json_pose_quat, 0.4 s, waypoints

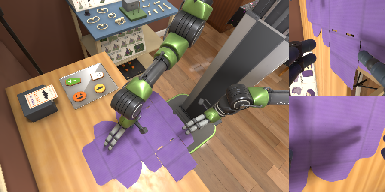R 596 -28 841, 41 11 -90, 87 25 43, 126, tips 0 -75 145, 12 74 147, -12 74 147. L 344 112 856, 84 -10 -53, -53 7 -85, 60, tips 0 39 145, 12 -38 146, -12 -38 146. Base. Camera 680 145 1486, -36 -37 -86, -82 56 11
{"right": {"position": [0.596, -0.028, 0.841], "rotation": [0.133, 0.587, 0.780, 0.174], "gripper": 0.126, "thumb": [0.000, -0.075, 0.145], "index": [0.012, 0.074, 0.147], "middle": [-0.012, 0.074, 0.147]}, "left": {"position": [0.344, 0.112, 0.856], "rotation": [0.323, -0.579, 0.657, -0.359], "gripper": 0.060, "thumb": [0.000, 0.039, 0.145], "index": [0.012, -0.038, 0.146], "middle": [-0.012, -0.038, 0.146]}, "base": [0.000, 0.000, 0.000]}

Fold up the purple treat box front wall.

{"right": {"position": [0.597, -0.021, 0.823], "rotation": [0.129, 0.588, 0.780, 0.171], "thumb": [0.000, -0.076, 0.145]}, "left": {"position": [0.298, 0.074, 0.821], "rotation": [0.364, -0.539, 0.629, -0.427], "thumb": [0.000, 0.040, 0.145]}}
